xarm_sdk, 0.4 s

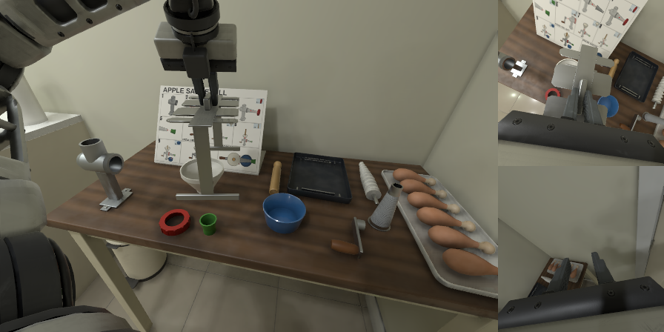R 199 -229 511, 77 -46 -43, -60 -77 -25, 40. L 387 349 320, 38 32 -87, 61 -79 -2, 12. Base. Head 36 32. Camera 113 53 412, 69 50 -53, 59 -81 0
right.set_servo_cartesian([198.6, -229.4, 511.3, -150.2, -60.4, -64.4])
right.set_gripper_position(307)
left.set_servo_cartesian([386.9, 348.8, 319.6, -178.4, -29.6, 37.0])
left.set_gripper_position(91)
base.move(0.0, 0.0, 0.0)
head.move(36.1, 32.1)

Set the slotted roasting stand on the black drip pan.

right.set_servo_cartesian([198.3, -229.6, 511.4, -150.1, -60.4, -64.4])
left.set_servo_cartesian([376.2, 325.4, 307.5, -179.8, -30.3, 32.7])
left.set_gripper_position(3)
